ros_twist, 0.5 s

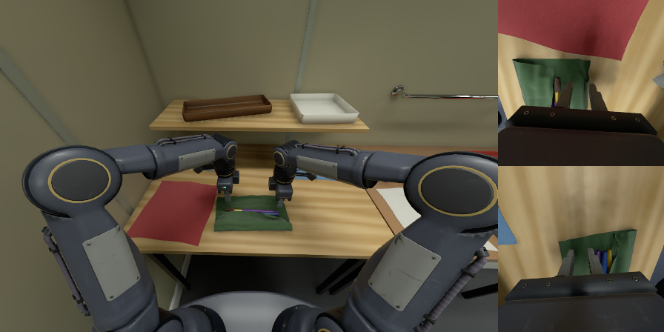R 433 -113 32, 0 0 -100, -100 0 0, 25. L 457 79 39, 0 0 -100, 100 0 0, 31. Base. Head 0 42. Camera 56 0 550, 74 0 -67, 0 -100 0

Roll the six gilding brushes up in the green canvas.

right_twist: {linear: {x: -0.039, y: -0.031, z: 0.033}, angular: {x: 0.00, y: 0.00, z: 0.00}}
right_gripper: {position: 0.025}
left_twist: {linear: {x: -0.056, y: 0.030, z: 0.009}, angular: {x: 0.00, y: 0.00, z: 0.00}}
left_gripper: {position: 0.031}
cmd_vel: {linear: {x: 0.000, y: 0.000}, angular: {z: 0.000}}
head: {pan: 0.00, tilt: 0.00}
